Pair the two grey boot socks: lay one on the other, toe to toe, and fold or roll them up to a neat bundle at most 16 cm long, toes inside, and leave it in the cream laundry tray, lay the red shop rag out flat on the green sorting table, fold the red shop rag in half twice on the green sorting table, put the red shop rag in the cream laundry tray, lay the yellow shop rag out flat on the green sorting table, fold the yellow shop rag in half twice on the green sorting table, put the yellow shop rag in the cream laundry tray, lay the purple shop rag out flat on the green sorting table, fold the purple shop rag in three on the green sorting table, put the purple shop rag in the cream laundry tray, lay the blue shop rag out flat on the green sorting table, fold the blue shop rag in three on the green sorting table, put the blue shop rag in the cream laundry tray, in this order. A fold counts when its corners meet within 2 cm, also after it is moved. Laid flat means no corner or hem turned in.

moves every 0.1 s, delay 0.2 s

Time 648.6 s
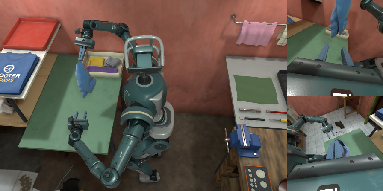C552 R404747516475553419404500529002e459762604 L403806463498522598600499502039e458794356

L500500500500500500500
hold
L499501502500501500497
L496503511500506500497
L492506522500512500500
L489508528500515500500
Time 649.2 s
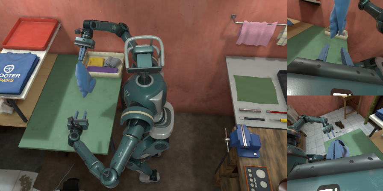C552 R404747515475553419404500529002e459762604 L403806464500521598600500500036e457794357

L489509528500515500497
L490508528500516500500
L490508528500516500500
L490508528500515500500e469513543
L490508527500515500496
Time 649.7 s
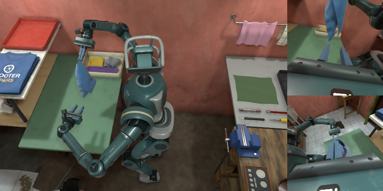C552 R404747515475553419404500529002e459762604 L397810478528521594596500472033e438803372

L489508527500515500500
L490508526500514500500
L494505517500508500500
hold
L499500499500500500500
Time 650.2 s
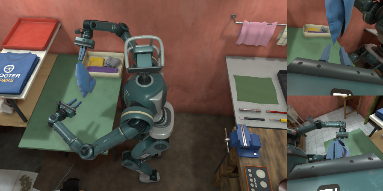C552 R403747516475553419404500529002e459762604 L392815492552520583585500447029e422807397

hold
hold
hold
hold
hold
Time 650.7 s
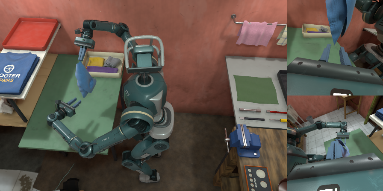C552 R404747516475553419404500529002e459762604 L391815493553520583584500446029e421807400

hold
hold
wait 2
L507503510
L514506520
L516507524
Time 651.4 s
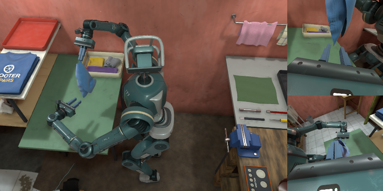C552 R404747516475553419404500529002e459762604 L391815493552520583584500446029e421807400

L514506521e499502506
L511505516
L508503512500500500495
L505502508
L503501505
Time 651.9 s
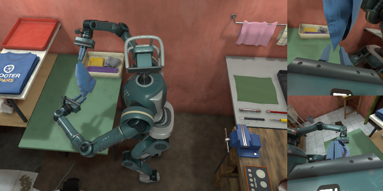C552 R404747515475553419404500529002e459762604 L398818503552520583584500446029e421809402

hold
hold
L500500500500500500475
hold
hold
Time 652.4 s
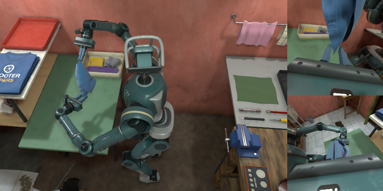C552 R404747516475553419404500529002e459762604 L400818505553520583584500446024e421810404

hold
hold
hold
hold
hold
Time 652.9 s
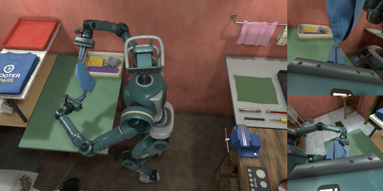C552 R404747516475553419404500529002e459762604 L400818505553520583584500446001e421810404

hold
hold
hold
hold
hold
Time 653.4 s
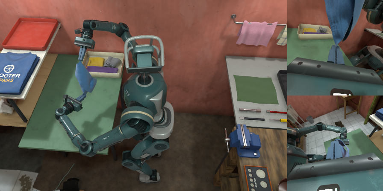C552 R404747516475553419404500529002e459762604 L400818505553520583584500446001e421810404

R499511507500499500500 L497490485494496503500
R498521514 L494479471489493506500
R498526515500498500500 L493473465487492507500
R498527512 L493474468487492506500e505468469
R496529509500498499500 L492474470487492506500e505467474
R496529506 L493474472488493506500e505467479
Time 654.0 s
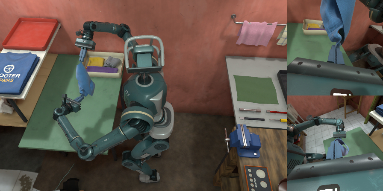C552 R403754520476553418404500528002e461767607 L398811496544534583588499453001e422802393

R495529503500498500500 L494473475487493506500
R495530501500498500500 L494471478487492506500
R494534495498497500500 L493468480486492505500
R493537488497497501500e500513501 L492465480486493503500
R491540481497497501500 L492462481485493503500
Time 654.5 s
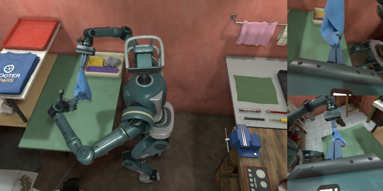C552 R400770523479553418403500525002e464774609 L395797482527557577594500467001e425784382

R490542477497497501500 L492461482485493503500
R490542474497497500500 L493462484485493503500e501463509
R490539474497497500500 L493464485485493503500
R492534476497497501500 L495468488485493503500
R494528480497498501510e488512491 L496475491486493503500
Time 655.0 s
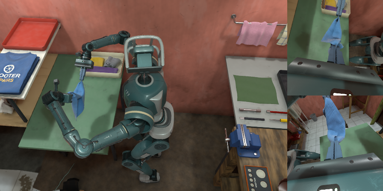C552 R396792512483548414402500519002e460783607 L390778471514578561598498480001e425766384

R496519487497498501505 L497485494488494503500
R498511493497498501511 L498493497491495503500
R499506498 L499498499495497501500
R499503500498500500511 L500499500498499500500
R500502501497500500500
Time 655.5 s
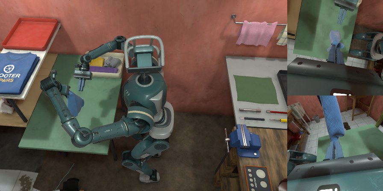C552 R393805503487543411401500515010e454790603 L388766467503591542600500492001e426753390

R500504502495499500503
R500508508494498501500
R499511515492498501503
R499516524491498501500
R499520530491497501503
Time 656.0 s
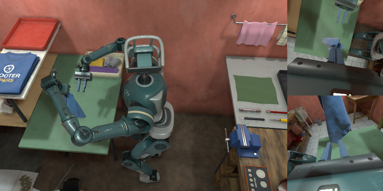C552 R393808505488537408401500513024e456794603 L388766467503591541600500493001e425752391

R498523536492497501500
R498523537492497501500
R499516525
hold
R500500500500500500500
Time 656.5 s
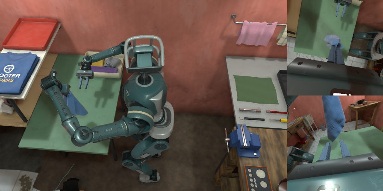C552 R392818521492522403400500508030e464804605 L388766467503591541600500493001e425752391

hold
hold
hold
hold
hold
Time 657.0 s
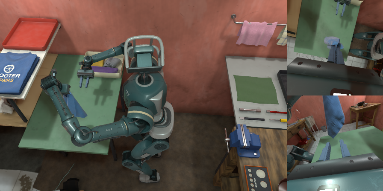C552 R392820524492521402400500508030e465805605 L388766467503591541600500493001e425752391

hold
hold
hold
hold
hold
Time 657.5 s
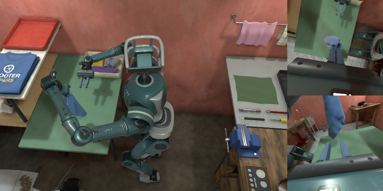C552 R392820524492521403400500508030e465805605 L388766467503591541600500493001e425752391

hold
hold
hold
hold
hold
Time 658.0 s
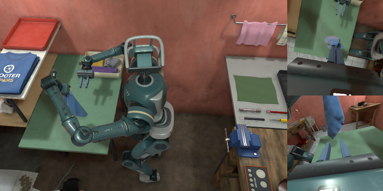C552 R392820524492521403400500508030e465805605 L388766467503591541600500493001e425752391

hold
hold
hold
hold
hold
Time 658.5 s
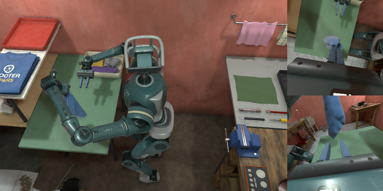C552 R392820524492521403400500508030e465805605 L388766467503591541600500493001e425752391

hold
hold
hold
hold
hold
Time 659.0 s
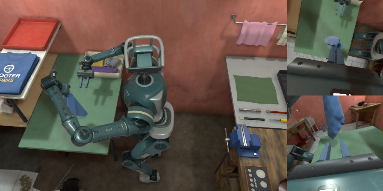C552 R392820524492521403400500508030e465805605 L388766467503591541600500493001e425752391

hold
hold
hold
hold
L500500500501494497500
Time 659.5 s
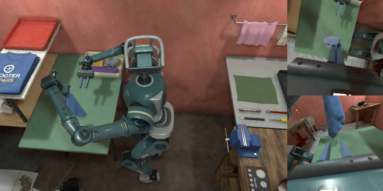C552 R392820524492521403400500508030e465805605 L388766467503591541600500493001e425752391

L500500500501487494500
L500500500501484493500
L500499500501484493500
L500499500501485493500
L500499500502485492500
L500499500502484492500e504497496
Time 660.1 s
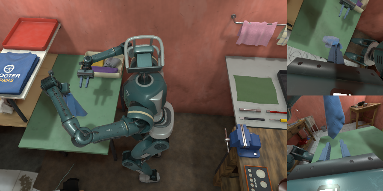C552 R392820524492521403400500508030e465805605 L388766467503590543599491513001e426752390

L500500500501484493500
L501499500501485493500
L500500500501485493500
L499500500501485493500
L500500500501485492500
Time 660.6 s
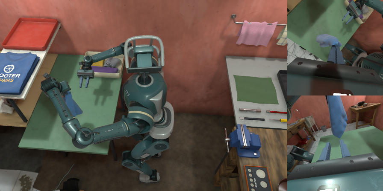C552 R392820524492521403400500508030e465805605 L388766467502589546589477540001e428752388

L500499500502484492500
L500499500502484493500
L500500500501485493500e505495496
L500500500501485493500
L500500500502485492500
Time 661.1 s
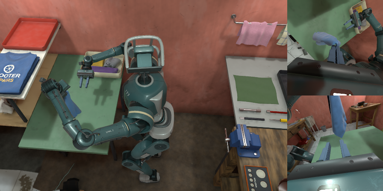C552 R392820524492521403400500508030e465805605 L388766467501587549570465562001e429751386

L500500500503486491500
L500500500504486491500
L500500500504486491500
L500500500504486491500
L499500501504486491500
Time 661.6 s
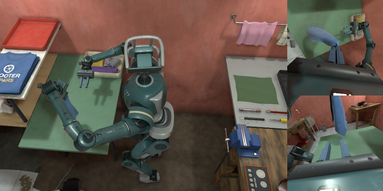C552 R392820524492521403400500508030e465805605 L388766467500585553545453576001e431751384

L499500501504486491500
L499500501505486491500
L499500500505487491500
L499500501504487491500e505499494
L499500501504486491500
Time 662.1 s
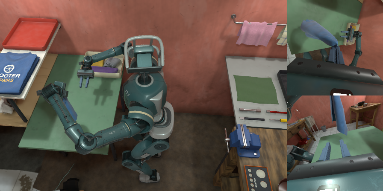C552 R392820524492521403400500508030e465805605 L388766467499580560516441579001e432752381

L500499501504486491500
L500500500504486491500
L499500501504486491500
L499500501504486491500
L499500501505486491500
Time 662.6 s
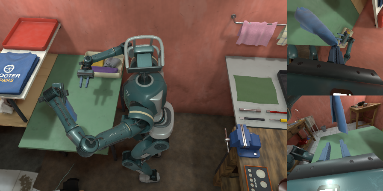C552 R392820524492521403400500508030e465805605 L388766468496576565486435575001e434752378

L499500501505486491500
L499500500504487490500
L499500500504488489500
L500500501505489489500e504500496
L500500501506490488500
